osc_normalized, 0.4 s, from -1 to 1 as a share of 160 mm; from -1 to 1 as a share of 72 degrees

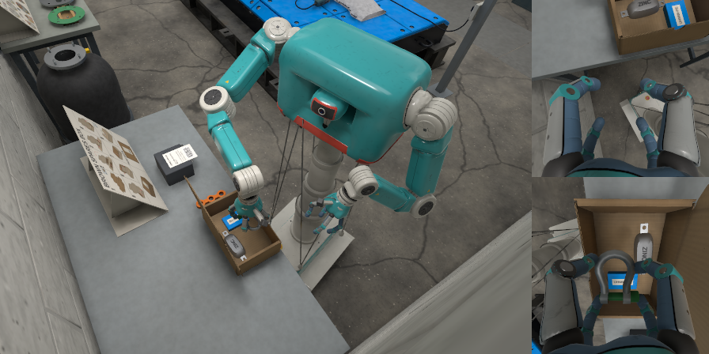R 470 -1 983, -1 1 -100, 49 -87 -1, 75, tips 0 -47 123, 32 0 123, 0 42 123, -44 0 123. L 323 175 982, 43 -24 -87, 21 -91 36, 73, tips 0 43 123, 44 0 123, 0 -43 123, -43 0 123. Base. Camera 874 371 1953, -47 -37 -80, -66 75 5

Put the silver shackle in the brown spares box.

[-0.020, 0.067, -0.323, -0.001, 0.001, 0.006, 0.04, 0.000, 0.000, 0.000, 0.000, 0.000, 0.000, 0.000, 0.000, 0.000, -0.007, 0.000, 0.000, 0.000, 0.000, 0.000, 0.000, 0.000, 0.000, -0.16, 0.000, 0.000, 0.000, 0.000, 0.000, 0.000, 0.000, 0.000, 0.000, 0.000, 0.000, 0.000, 0.000, 0.000, 0.000]
